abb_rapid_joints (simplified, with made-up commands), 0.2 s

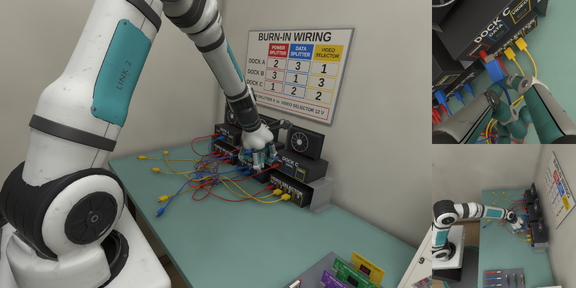R joints -21 22 110 -34 24 -125, 652 169 958, 51 -5 -86, -85 8 -52, 39, tips 0 28 100, 8 -2 147, 16 22 108, -16 22 108, -8 -3 147. Torso joints 633. Base. Camera 51 -343 1305, 56 75 -36, 81 -58 6
MoveAbsJ [-21.2,21.7,109.9,-34.4,23.8,-124.6], v10, fine, tool0;
g_MoveTo 38.8;
Set_thumb [0.0,28.3,99.5];
Set_index [7.9,-2.4,146.6];
Set_middle [15.7,22.1,108.1];
Set_ring [-15.6,21.8,108.0];
Set_little [-8.4,-3.0,146.9];
Set_torso [633.1];
Set_base [0.0,0.0,0.0];

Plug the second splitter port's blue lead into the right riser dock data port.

MoveAbsJ [-16.9,22.3,110.8,-32.8,21.5,-129.2], v300, fine, tool0;
g_MoveTo 38.4;
Set_thumb [0.0,27.8,99.8];
Set_index [-12.0,-2.8,133.8];
Set_middle [15.7,22.1,108.2];
Set_ring [-16.0,21.6,108.2];
Set_little [11.1,0.5,134.1];
